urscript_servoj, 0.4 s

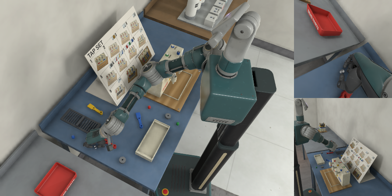R joints 50 8 -85 72 17 -60 69, 562 115 803, 0 -1 -100, 98 19 0, 11, tips 17 28 106, 18 66 108, 6 43 74, -10 40 66, -22 39 59. Torso joints 800. Base. Camera 304 675 2042, 2 -60 -80, -99 -13 7
servoj([0.8725, 0.1439, -1.4898, 1.2550, 0.2912, -1.0409, 1.2076])
rq_move(225)
set_thumb([0.017, 0.028, 0.106])
set_index([0.018, 0.066, 0.108])
set_middle([0.006, 0.043, 0.074])
set_ring([-0.010, 0.040, 0.066])
set_little([-0.022, 0.039, 0.059])
set_torso([0.800])
set_base([0.000, 0.000, 0.0000])

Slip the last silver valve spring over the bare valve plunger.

servoj([0.8644, 0.1383, -1.4908, 1.2352, 0.2819, -1.0243, 1.2094])
rq_move(229)
set_thumb([0.017, 0.031, 0.106])
set_index([0.018, 0.063, 0.108])
set_ring([-0.010, 0.041, 0.066])
set_little([-0.021, 0.039, 0.060])
set_base([0.000, 0.000, -0.0001])
